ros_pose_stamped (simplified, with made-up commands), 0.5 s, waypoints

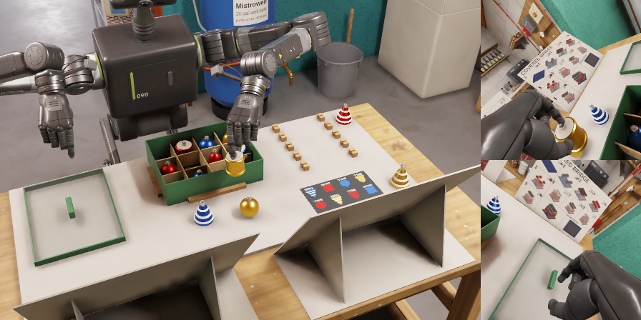R 423 -288 1027, 5 0 -100, 99 -9 5, 18, tips 15 24 124, 15 70 126, 6 43 74, -10 40 66, -21 39 60. L 594 77 1029, 27 -20 -94, -74 58 -34, 16, tips 15 -24 124, 15 -66 126, 7 -45 62, -10 -43 56, -22 -42 51. Base. Camera 1575 -297 1852, -72 28 -63, 37 93 -1
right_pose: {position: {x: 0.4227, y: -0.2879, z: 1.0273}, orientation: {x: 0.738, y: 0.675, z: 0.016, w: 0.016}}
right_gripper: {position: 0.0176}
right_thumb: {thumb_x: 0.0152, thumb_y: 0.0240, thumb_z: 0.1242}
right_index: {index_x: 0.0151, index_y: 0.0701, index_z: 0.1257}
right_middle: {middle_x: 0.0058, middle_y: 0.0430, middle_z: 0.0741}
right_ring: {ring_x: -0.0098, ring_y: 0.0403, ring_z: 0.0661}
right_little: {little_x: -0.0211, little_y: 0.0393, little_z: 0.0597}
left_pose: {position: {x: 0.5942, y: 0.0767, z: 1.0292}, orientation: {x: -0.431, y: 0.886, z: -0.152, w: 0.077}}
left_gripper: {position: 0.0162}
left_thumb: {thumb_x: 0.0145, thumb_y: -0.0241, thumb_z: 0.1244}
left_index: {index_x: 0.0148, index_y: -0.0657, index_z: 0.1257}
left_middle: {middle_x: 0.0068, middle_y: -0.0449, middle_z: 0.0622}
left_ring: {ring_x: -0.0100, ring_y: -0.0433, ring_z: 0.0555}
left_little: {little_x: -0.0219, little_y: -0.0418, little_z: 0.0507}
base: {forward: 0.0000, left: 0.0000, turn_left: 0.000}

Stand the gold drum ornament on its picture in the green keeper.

right_pose: {position: {x: 0.4227, y: -0.2882, z: 1.0272}, orientation: {x: 0.738, y: 0.675, z: 0.016, w: 0.016}}
right_gripper: {position: 0.0172}
right_thumb: {thumb_x: 0.0151, thumb_y: 0.0238, thumb_z: 0.1245}
right_index: {index_x: 0.0145, index_y: 0.0701, index_z: 0.1250}
right_middle: {middle_x: 0.0057, middle_y: 0.0432, middle_z: 0.0745}
right_ring: {ring_x: -0.0098, ring_y: 0.0400, ring_z: 0.0656}
right_little: {little_x: -0.0208, little_y: 0.0394, little_z: 0.0597}
left_pose: {position: {x: 0.5230, y: -0.0583, z: 1.0177}, orientation: {x: -0.379, y: 0.909, z: -0.159, w: 0.064}}
left_gripper: {position: 0.0010}
left_thumb: {thumb_x: 0.0158, thumb_y: -0.0345, thumb_z: 0.1226}
left_index: {index_x: 0.0168, index_y: -0.0544, index_z: 0.1230}
left_middle: {middle_x: 0.0068, middle_y: -0.0450, middle_z: 0.0622}
left_ring: {ring_x: -0.0102, ring_y: -0.0436, ring_z: 0.0554}
left_little: {little_x: -0.0215, little_y: -0.0418, little_z: 0.0506}
